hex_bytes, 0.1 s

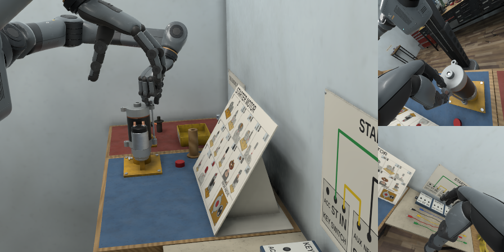R -119 176 869, 0 100 0, 100 0 -6, 96, tips 17 -13 122, 29 106 123, 6 107 125, -18 107 121. L -134 399 1520, 1 100 -1, 69 0 72, 3, tips 17 -33 124, 25 -61 125, 6 -44 73, -13 -40 65. Base. Camera 1461, -1 31 95, 100 5 0

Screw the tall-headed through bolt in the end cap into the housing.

8008008008008008000008008008008008008008008008008008008008037FE7FB7F67FC851FF37FF8138017F9816800800800800800800800800800800
